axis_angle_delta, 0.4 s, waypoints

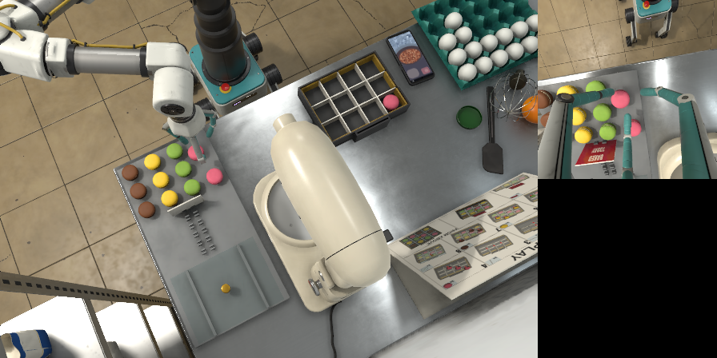R 484 -258 51, 0 0 -100, 66 75 0, 57, tips 0 -35 199, 30 17 199, -30 18 199. Base. Camera 966 -275 1189, -26 11 -96, 48 87 -3

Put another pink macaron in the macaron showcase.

position: 0.0 -0.2 -2.3; rotation: 0.23 0.21 0.95 0.1; gripper: 5.7; thumb: 0.0 0.1 0.0; index: 0.0 0.0 0.0; middle: 0.0 0.0 0.0
base: 0.0 0.0 0.0
